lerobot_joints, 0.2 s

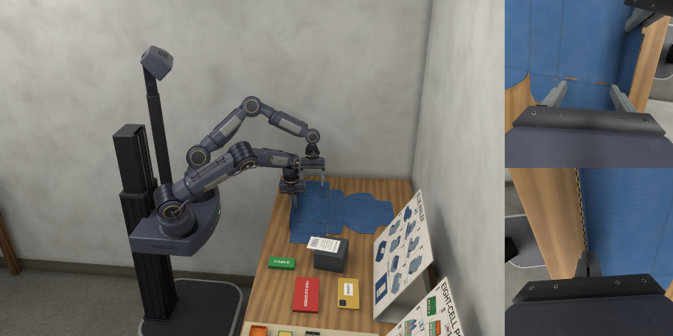R joints -26 69 19 66 -41 63 -31, 511 130 31, 6 0 -100, 100 -1 6, 3. L joints 14 47 6 68 -10 64 -92, 585 269 73, 1 -27 -96, -100 -6 0, 83. Torso joints 476. Base. Camera 711 -1629 1127, -19 87 -45, 98 18 -6
{"right_j1.pos": -26.5, "right_j2.pos": 69.2, "right_j3.pos": 18.8, "right_j4.pos": 65.7, "right_j5.pos": -41.2, "right_j6.pos": 62.8, "right_j7.pos": -30.5, "right_grip.pos": 2, "left_j1.pos": 14.1, "left_j2.pos": 46.5, "left_j3.pos": 6.4, "left_j4.pos": 68.4, "left_j5.pos": -9.9, "left_j6.pos": 63.8, "left_j7.pos": -92.3, "left_grip.pos": 76, "t1.pos": 476.0, "forward.pos": 0.0, "left.pos": 0.0, "turn_left.pos": 0.0}

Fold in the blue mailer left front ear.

{"right_j1.pos": -26.8, "right_j2.pos": 65.9, "right_j3.pos": 18.4, "right_j4.pos": 73.4, "right_j5.pos": -40.9, "right_j6.pos": 59.8, "right_j7.pos": -26.0, "right_grip.pos": 0, "left_j1.pos": 13.0, "left_j2.pos": 38.8, "left_j3.pos": 4.4, "left_j4.pos": 78.3, "left_j5.pos": -13.0, "left_j6.pos": 61.3, "left_j7.pos": -90.6, "left_grip.pos": 68, "t1.pos": 476.2, "forward.pos": 0.2, "left.pos": 0.0, "turn_left.pos": 0.0}
